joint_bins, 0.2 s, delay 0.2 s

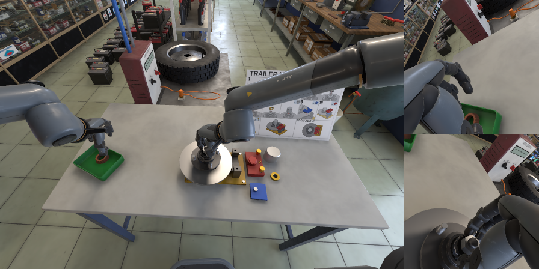R joints 108 56 -116 113 -117 29 -115, 488 -33 987, -1 1 -100, 84 55 0, 27, tips 17 25 124, 25 69 125, 6 69 124, -13 40 67. L joints 110 101 -122 124 -119 49 -109, 490 303 1038, 1 0 -100, -97 -26 -1, 29, tips 18 -16 108, 27 -78 109, 6 -44 75, -13 -40 66. Torso joints 729. Head -2 49. Camera 128 -4 1481, 66 -2 -75, -4 -100 0

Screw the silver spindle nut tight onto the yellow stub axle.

128 128 128 127 128 128 128 50 128 129 128 128 128 128 128 128 128 128 128 128 128 128 128 127 128 128 128 77 128 128 128 128 128 128 128 128 128 128 128 128 128 128 128
